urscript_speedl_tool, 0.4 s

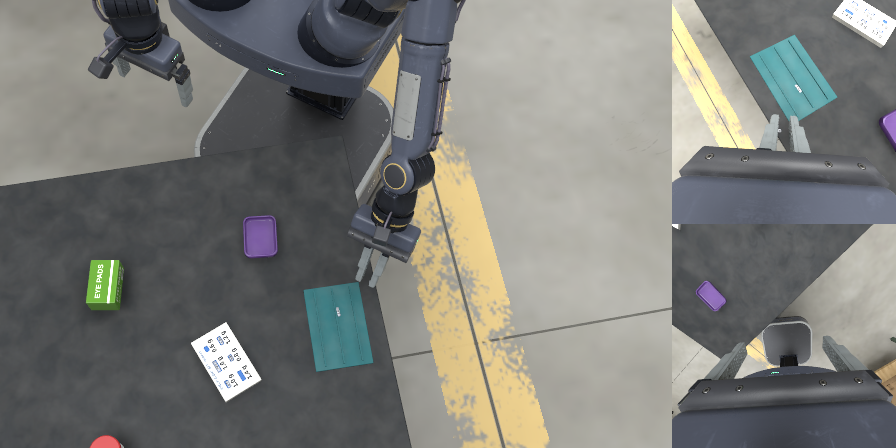R -262 1133 761, 0 100 0, -88 0 47, 110. L 95 1342 508, -24 83 -50, -90 0 44, 15. Camera 1383, 3 91 41, 100 -3 0

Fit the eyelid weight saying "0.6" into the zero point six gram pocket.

speedl(in_tool([0.001, 0.000, 0.000, 0.00, 0.00, 0.00]), a=5) # right
rq_move(0) # right
speedl(in_tool([-0.023, -0.005, 0.020, 0.03, -0.03, -0.06]), a=5) # left
rq_move(221) # left
